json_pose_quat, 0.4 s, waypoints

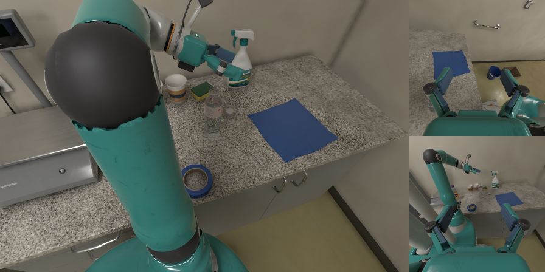R 311 -111 456, -6 99 -12, 99 5 -12, 96. L 289 451 378, 86 -33 -39, -25 -94 23, 96. Camera 84 72 659, 20 59 -78, 95 -32 0
{"right": {"position": [0.311, -0.111, 0.456], "rotation": [0.510, -0.546, -0.514, -0.423], "gripper": 0.096}, "left": {"position": [0.289, 0.451, 0.378], "rotation": [0.167, 0.833, -0.047, 0.525], "gripper": 0.096}}

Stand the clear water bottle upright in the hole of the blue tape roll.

{"left": {"position": [0.242, 0.517, 0.290], "rotation": [0.015, 0.907, 0.058, 0.417]}}
